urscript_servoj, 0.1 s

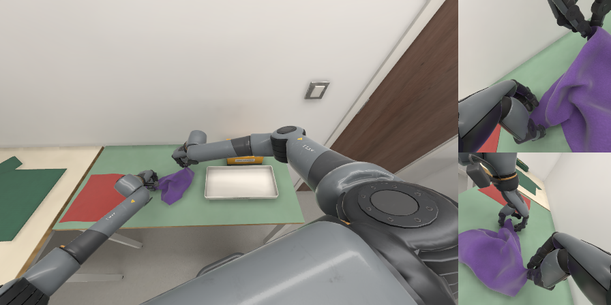R joints 58 30 -81 76 57 -33 17, 621 25 91, -1 -1 -100, 64 77 -1, 0, tips 16 35 123, 24 50 125, 6 46 123, -14 43 56. L joints 27 40 -57 80 17 -40 54, 610 200 17, -1 0 -100, -99 11 0, 39, tips 16 -19 124, 26 -75 125, 6 -75 125, -13 -40 67. Torso joints 769. Base. Camera 121 -27 738, 59 -23 -78, -36 -93 0
servoj([1.0192, 0.5210, -1.4210, 1.3223, 1.0034, -0.5739, 0.3011]) # right
rq_move(255) # right
set_thumb([0.016, 0.035, 0.123]) # right
set_index([0.024, 0.050, 0.125]) # right
set_middle([0.006, 0.046, 0.123]) # right
set_ring([-0.014, 0.043, 0.056]) # right
servoj([0.4708, 0.7040, -0.9971, 1.3895, 0.3018, -0.6935, 0.9449]) # left
rq_move(151) # left
set_thumb([0.016, -0.019, 0.124]) # left
set_index([0.026, -0.075, 0.125]) # left
set_middle([0.006, -0.075, 0.125]) # left
set_ring([-0.013, -0.040, 0.067]) # left
set_torso([0.769])
set_base([0.000, 0.000, 0.0000])

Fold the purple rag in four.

servoj([1.0199, 0.5192, -1.4212, 1.3193, 1.0056, -0.5736, 0.2995]) # right
set_thumb([0.021, 0.064, 0.110]) # right
set_index([0.023, 0.033, 0.117]) # right
set_middle([0.006, 0.036, 0.116]) # right
set_ring([-0.013, 0.043, 0.056]) # right
servoj([0.4695, 0.6979, -0.9978, 1.3792, 0.2957, -0.6862, 0.9461]) # left
set_index([0.026, -0.074, 0.124]) # left
set_base([0.000, 0.000, 0.0001])
